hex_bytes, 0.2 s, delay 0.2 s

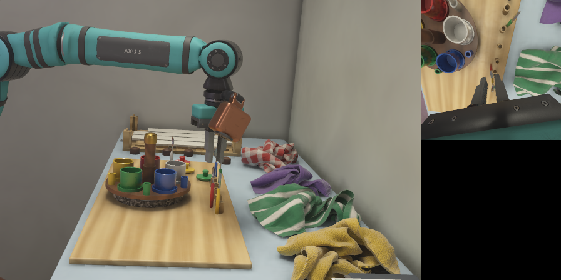R 30 290 1122, 0 100 0, 90 0 43, 17. Camera 428, 1 22 98, 100 -7 0

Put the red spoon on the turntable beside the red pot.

7FF806878800800800D84
